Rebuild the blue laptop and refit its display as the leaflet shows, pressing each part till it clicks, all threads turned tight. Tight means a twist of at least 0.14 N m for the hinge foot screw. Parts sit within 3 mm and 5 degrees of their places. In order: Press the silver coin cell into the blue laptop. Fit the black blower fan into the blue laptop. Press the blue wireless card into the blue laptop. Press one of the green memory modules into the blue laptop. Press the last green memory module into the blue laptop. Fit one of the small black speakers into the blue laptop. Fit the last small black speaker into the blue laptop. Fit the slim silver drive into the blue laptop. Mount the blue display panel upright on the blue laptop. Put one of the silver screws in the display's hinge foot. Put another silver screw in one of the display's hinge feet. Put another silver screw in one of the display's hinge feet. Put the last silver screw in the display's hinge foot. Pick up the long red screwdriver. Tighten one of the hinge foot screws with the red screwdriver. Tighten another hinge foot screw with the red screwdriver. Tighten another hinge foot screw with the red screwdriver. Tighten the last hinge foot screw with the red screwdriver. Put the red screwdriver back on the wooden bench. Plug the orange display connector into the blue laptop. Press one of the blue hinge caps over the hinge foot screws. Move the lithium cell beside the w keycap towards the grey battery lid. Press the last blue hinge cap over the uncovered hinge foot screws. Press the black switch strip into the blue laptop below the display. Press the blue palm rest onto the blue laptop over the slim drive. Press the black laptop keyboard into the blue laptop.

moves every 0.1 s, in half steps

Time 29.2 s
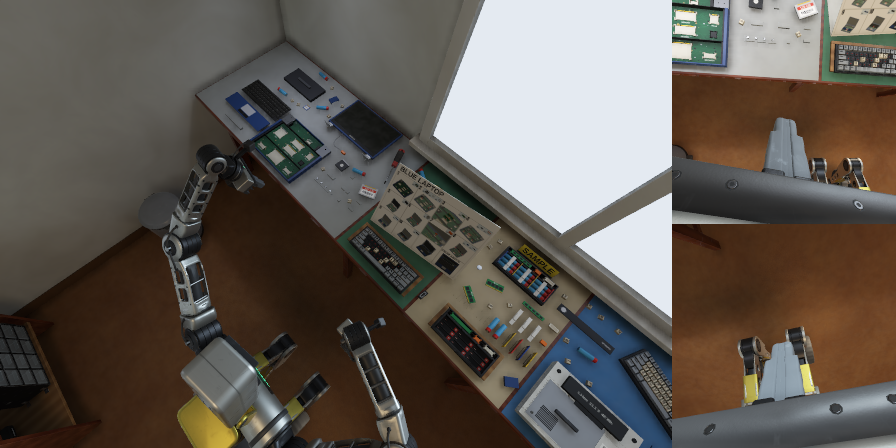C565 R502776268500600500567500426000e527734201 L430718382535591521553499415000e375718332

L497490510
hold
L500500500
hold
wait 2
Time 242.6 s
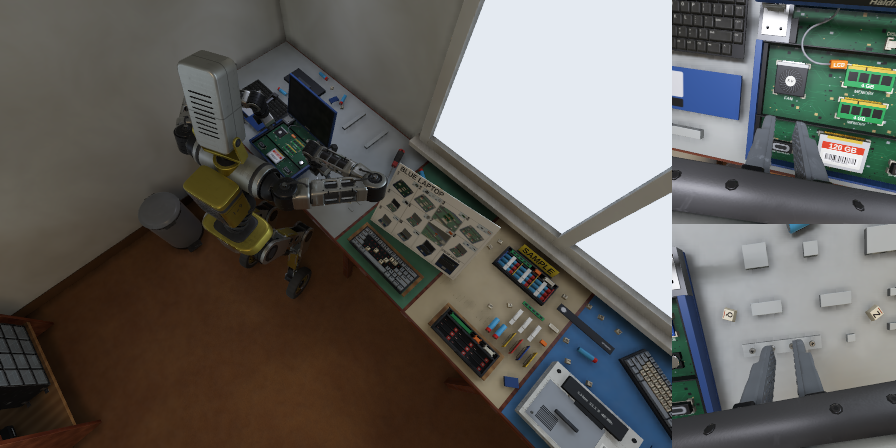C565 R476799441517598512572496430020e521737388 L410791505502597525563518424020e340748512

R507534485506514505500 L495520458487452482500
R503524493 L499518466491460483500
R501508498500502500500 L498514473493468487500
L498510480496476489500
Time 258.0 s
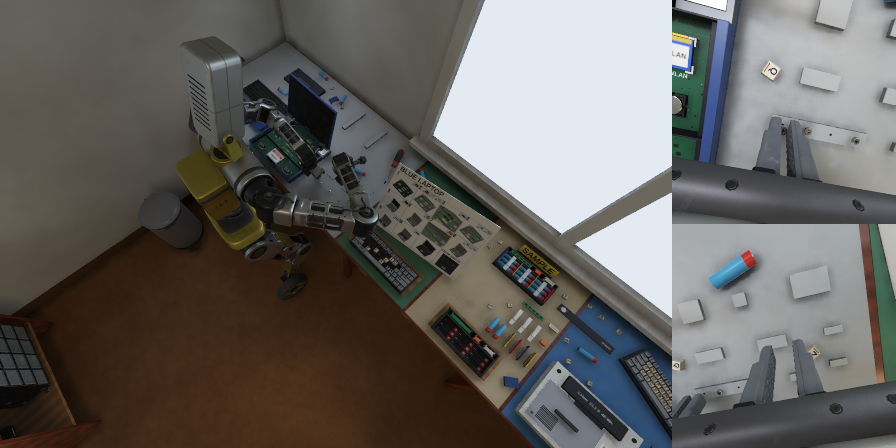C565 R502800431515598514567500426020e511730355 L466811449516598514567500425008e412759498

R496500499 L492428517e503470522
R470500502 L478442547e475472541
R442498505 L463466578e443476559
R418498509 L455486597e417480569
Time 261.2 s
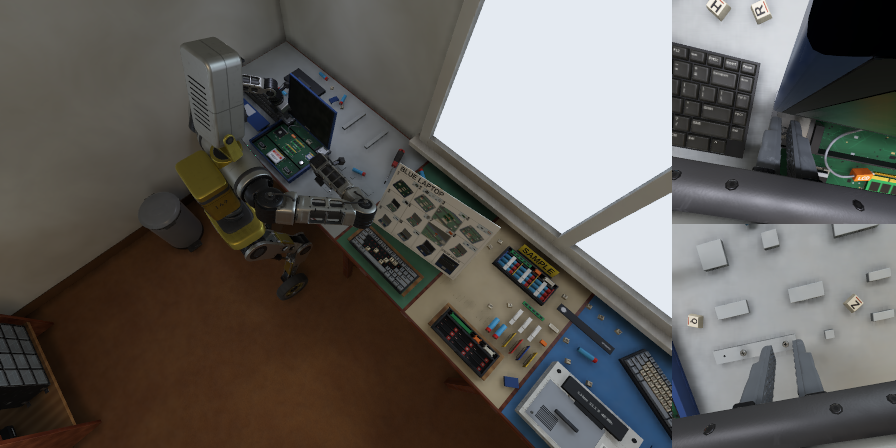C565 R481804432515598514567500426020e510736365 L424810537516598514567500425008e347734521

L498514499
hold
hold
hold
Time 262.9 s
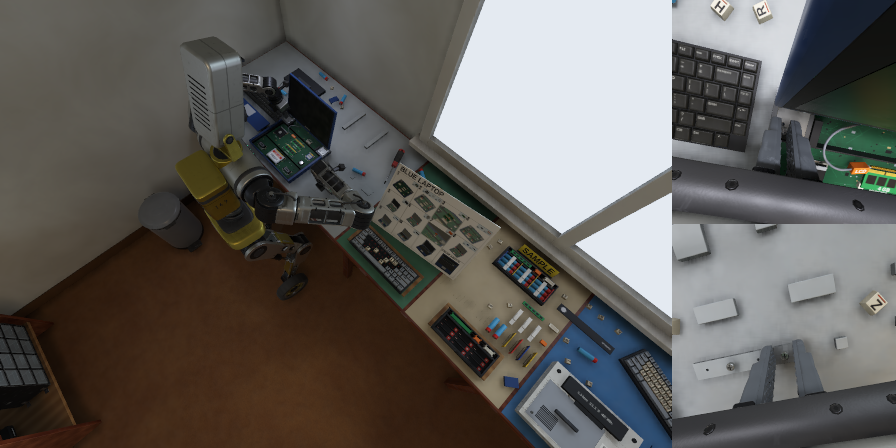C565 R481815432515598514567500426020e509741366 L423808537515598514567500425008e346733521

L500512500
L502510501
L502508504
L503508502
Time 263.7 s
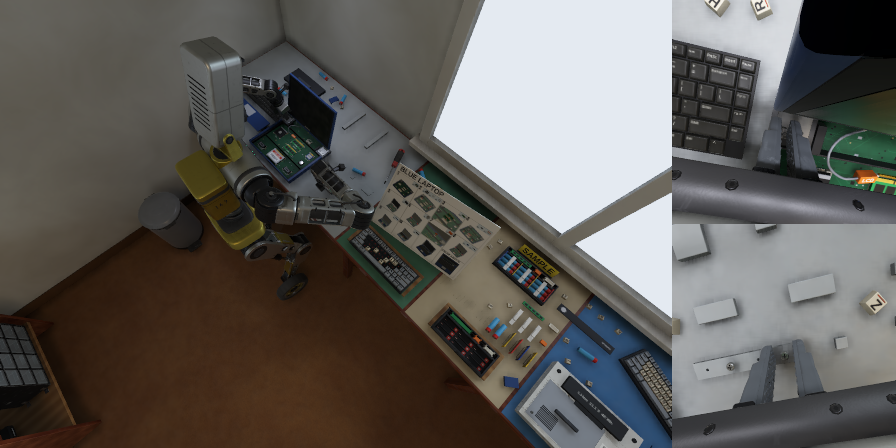C565 R481815432515598514567500426020e509741366 L424811537515598514567501425008e347735521

hold
hold
R500500500500500500497
R500500500500500500496
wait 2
R500500500500500500497
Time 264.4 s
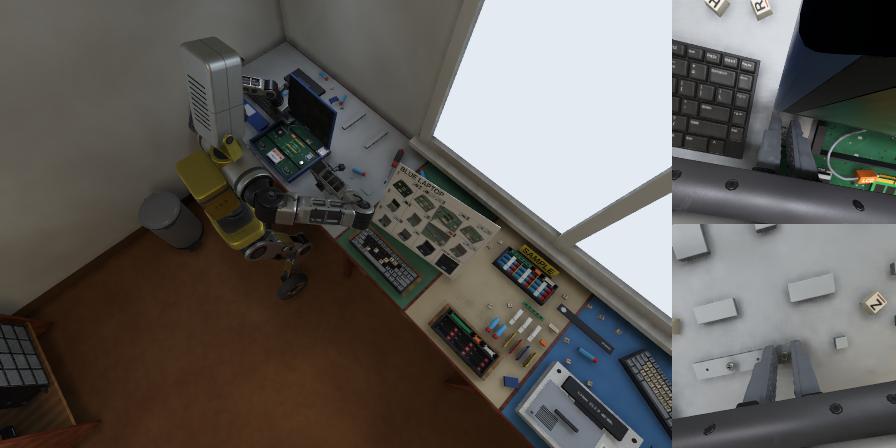C565 R481815432516598514567500426013e509741366 L424811537515598515567501425008e347735521

hold
R499500502500500500497
hold
R500500500500500500497
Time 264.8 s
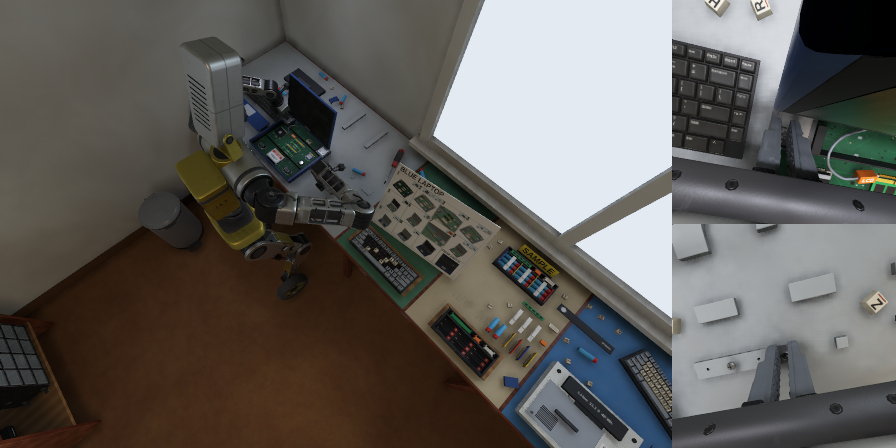C565 R481815432516598514567500425008e509741366 L424811537515598515567501425008e347735521

hold
hold
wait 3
R502482501 L500504500498500499504
R500460503
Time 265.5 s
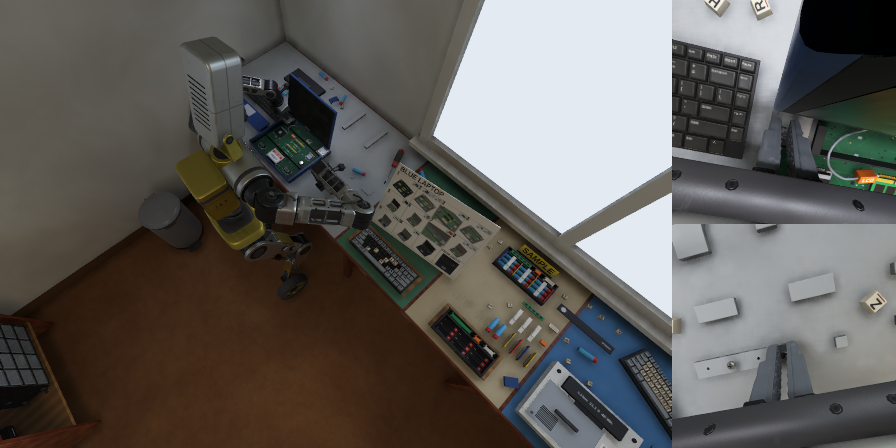C565 R481814432515598514567500425008e509740366 L424811537515598514567501425008e347735521

R499438507 L500504500500500500500
R497428520e509458520
R492442555e503468557
R486466591
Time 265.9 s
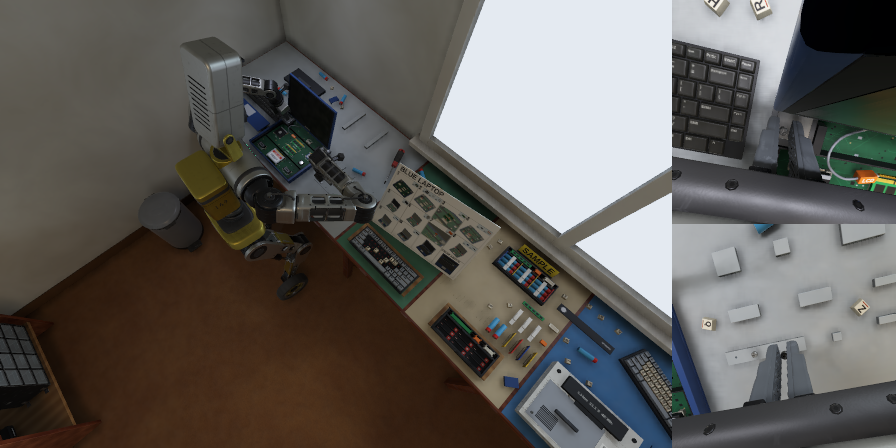C565 R480800438516598514567500426008e510734371 L424811537515598514566501425012e347735521

R480486612499500502500
R480494617 L500500500
R480496617 L500486500
R480498617 L500468497500500500508
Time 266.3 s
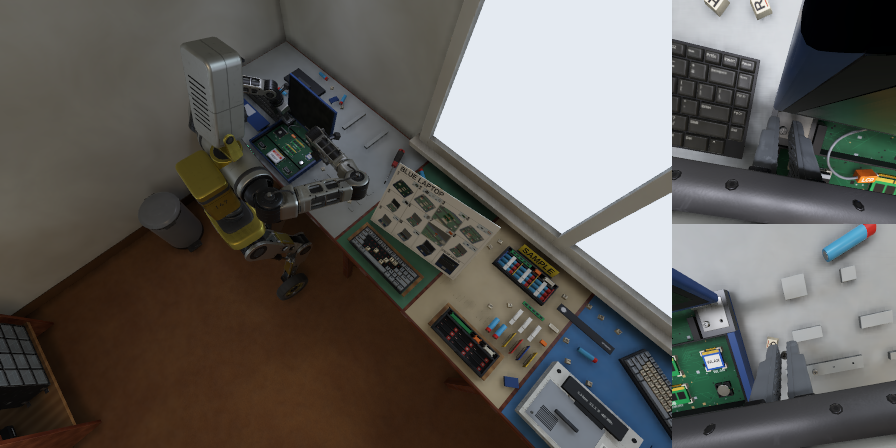C565 R476798459515598513567500425008e504735393 L424811537515598514566501425012e347735521

R481504610e449500592 L501452483500496500500
R483514599 L500448464500488500500
R490532564 L499466430500480500500
R496548527 L501486403500472500500
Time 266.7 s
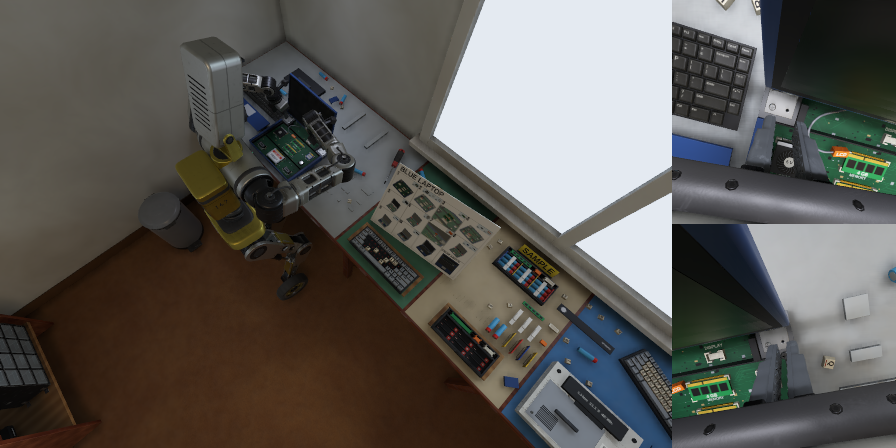C565 R472801482515598513567500425008e493737410 L424801529514598516572500431020e345732521

R502538504 L502496392500470500500
L501498396500472500500
L499500418500476500500
R500500500 L499500440498482499500e526512503
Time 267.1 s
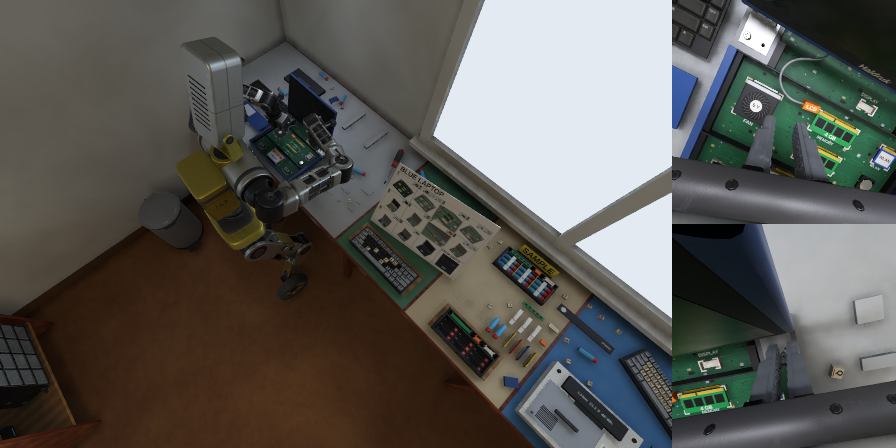C565 R472806483515598514567500426008e492739410 L424800508511598519585501447020e351737522

L498500468498490499500
hold
L500500500
hold
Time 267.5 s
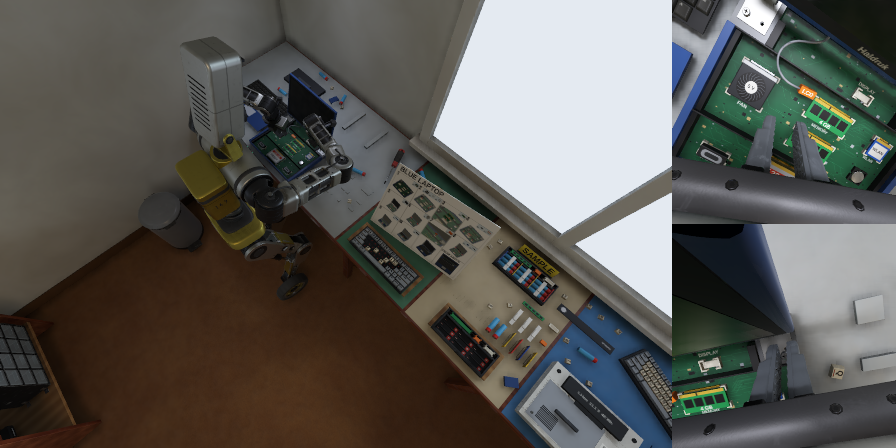C565 R472806483515598514567500426008e492739410 L424800503511598519587500451020e352737522

hold
hold
R497506498
R494512495
R497514498
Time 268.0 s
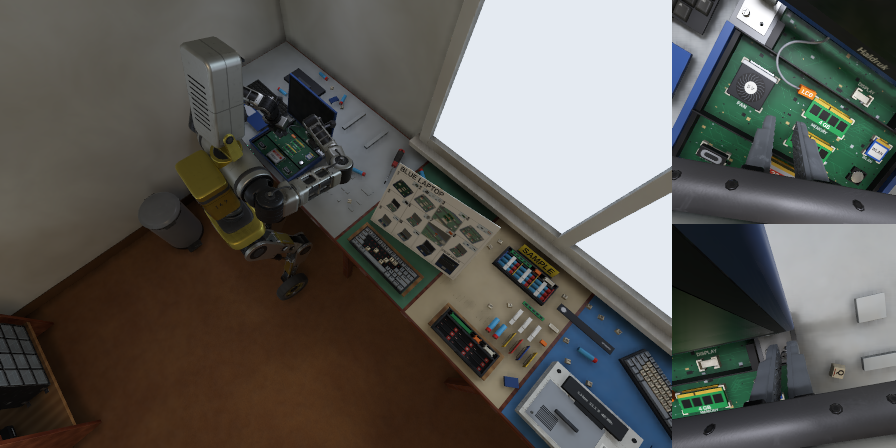C565 R471807482515598514567500426008e492740410 L424800504511598518587500451020e352737522

R502512501
R503512502
R503510502
R503508500
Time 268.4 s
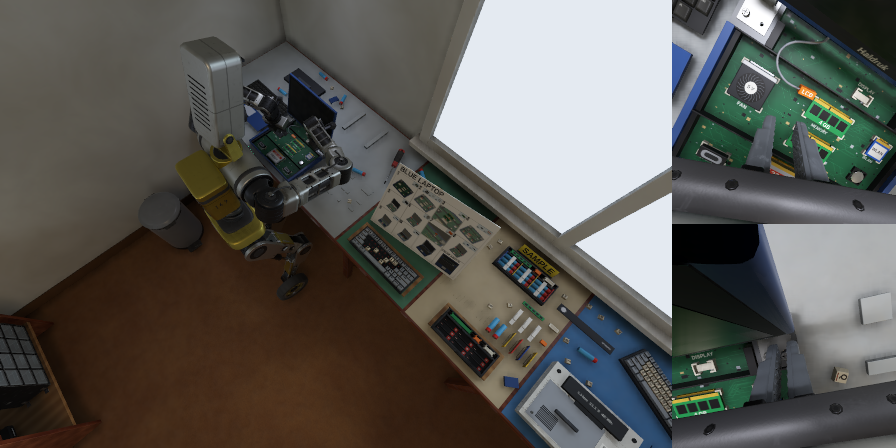C565 R472810483515598514567500426008e492741410 L424800504511598518587500451020e352737522

R500506500
R500508500
R500508500
hold
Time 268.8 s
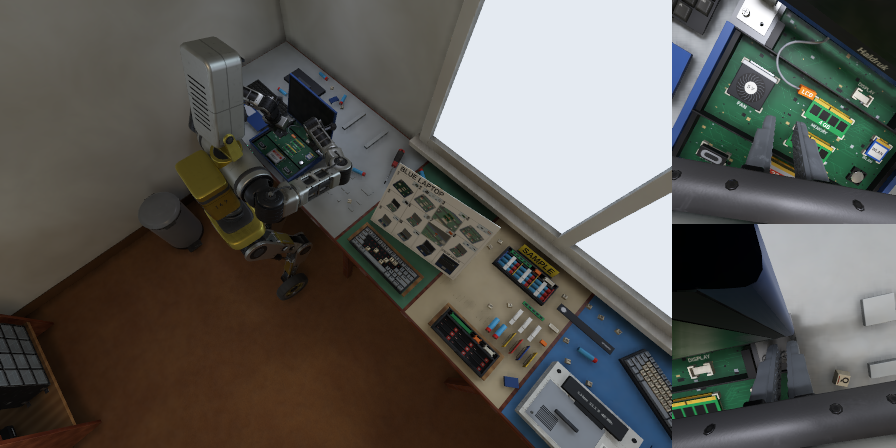C565 R472811483515598514567500425008e491742410 L424800504511598518587500451020e352737522

hold
hold
R500504500500500500504
hold
hold
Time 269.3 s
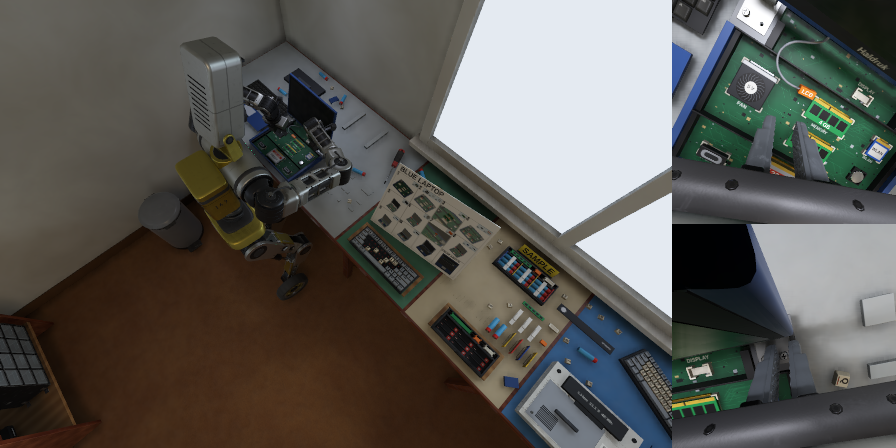C565 R472811483515598514567500425012e491742410 L424800504511598518587500451020e352737522

hold
R497492500
R497478500
R499460502
R500448500e511470499
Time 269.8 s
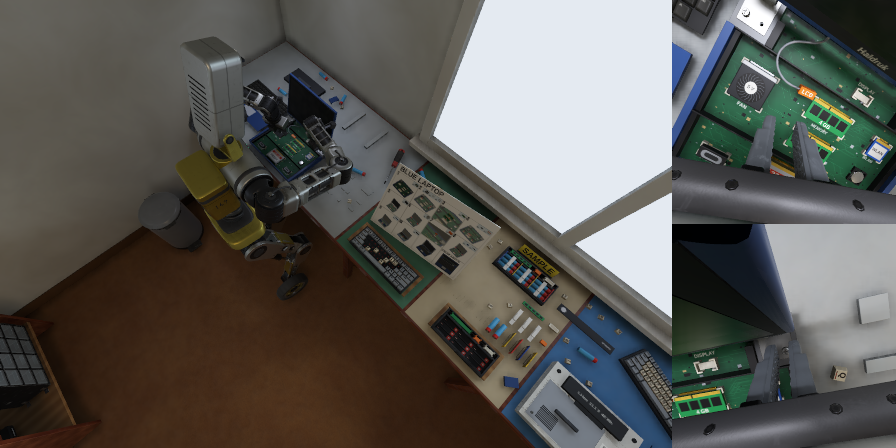C565 R472807483515598514567500426012e492740410 L424800504511598518587500451020e352737522

R500458500e509470502
R502480501e503486502
R500496500
hold
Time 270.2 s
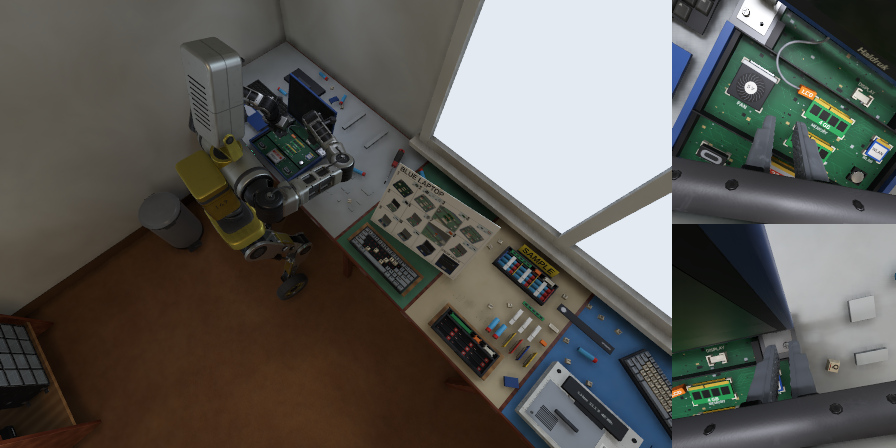C565 R472801483515598514567500426012e493736410 L424800504511598518587500451020e352738522

hold
R514502473501496498532 L520500475500504500500
R528502443502494497500 L540500447499508502500
R542500416504492495500 L558500424500510503500
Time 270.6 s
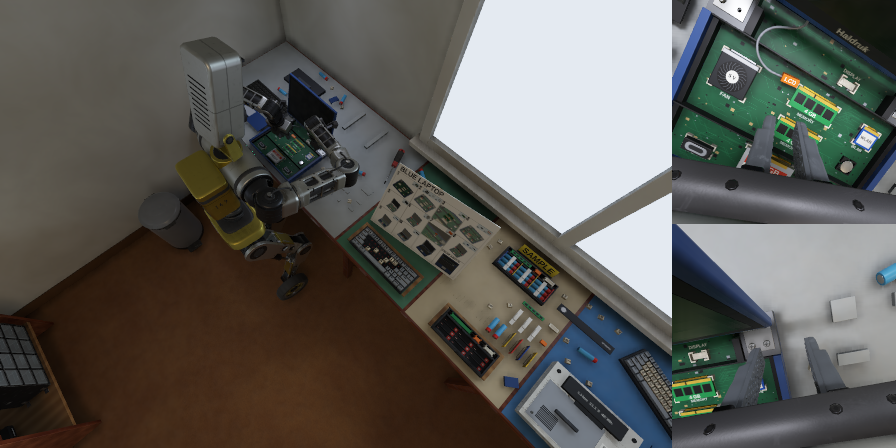C565 R475801475516597516569500428044e498736405 L429800496511598518585500447020e359741522

R546498404505490494500 L567500413502512501500
R550500399505488494500e551486392 L572500407500514500500e617540481
R553500402507488495500e540482389 L573500405498516499500e618530471
R571500421507486495500e529482393 L573500405500514500500e618526461
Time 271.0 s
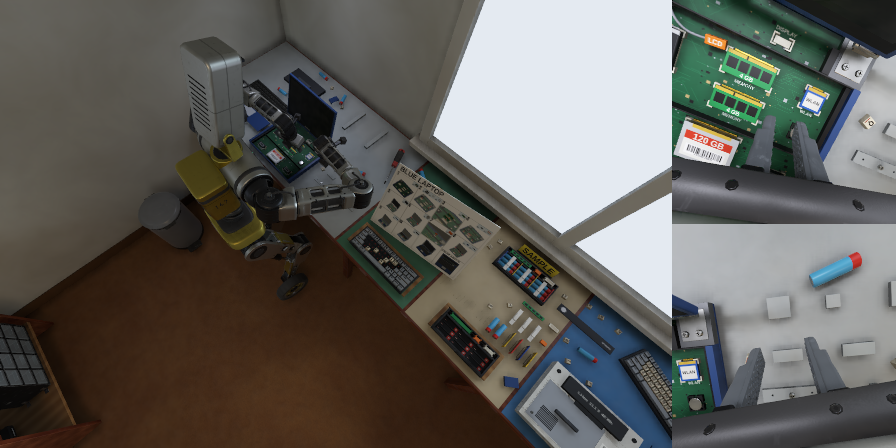C565 R487801454519596522575501434044e508734382 L445800477512598517579501439020e383749519

R591500447505486494500 L573500405500514500500
R605500484505488494500 L573500405500514500500
R608500515507488495500 L573500405498516499500
R609498533507488495500 L572498407498516499500
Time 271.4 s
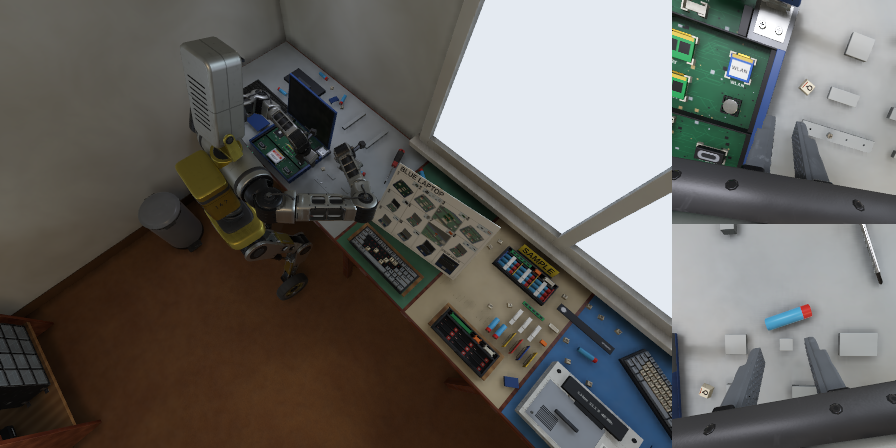C565 R509801452520594529581500442044e511732368 L461800456514598515572501431020e407754506

R608498538507488495500e500494510 L568502411500514497500e581500431
R607500539507488495500e499496520 L551516433501510498500
R610498539508490493500e497504526 L531526458500506500500
R608498541508490493500e495506535 L513520480
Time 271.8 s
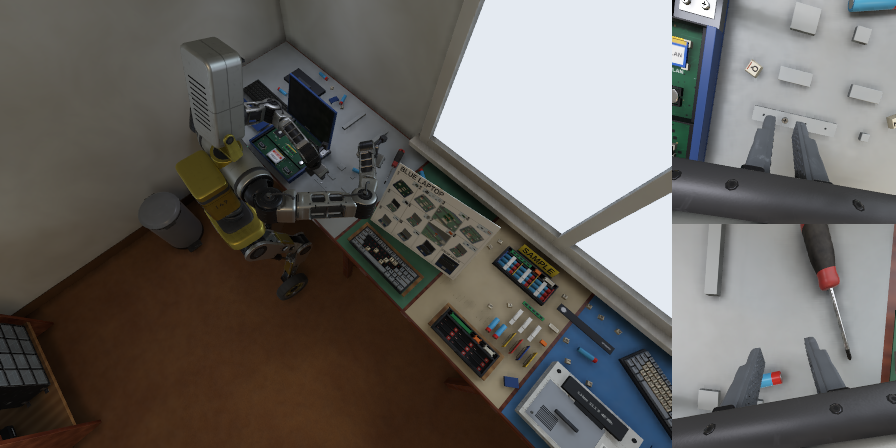C565 R530801459521592534585500448044e511731371 L470803444515598515568501426020e419755494

R607498539508488496500 L505508494498502499500
R602498538508488496500 L500502500
R592500535505490497500
R573500530505492497500
